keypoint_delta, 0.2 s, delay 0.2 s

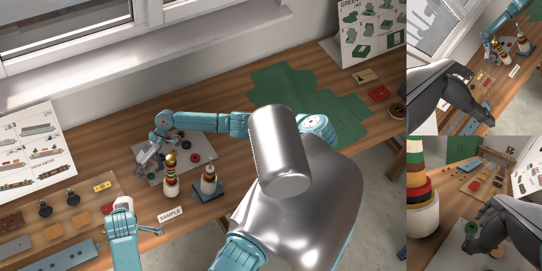R -127 1542 930, 17 93 -32, -88 0 -47, 21, tips 16 22 107, 17 72 108, 6 44 74. L -150 1204 574, 0 100 0, 22 0 -97, 96, tips 15 12 123, 21 -106 124, 4 -106 125. Base. Camera 1558, 3 81 59, 100 -4 0

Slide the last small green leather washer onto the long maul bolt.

R501513499494500499502500503t500500500i500500500m500500499 L500500500500500501500500501 B500500500
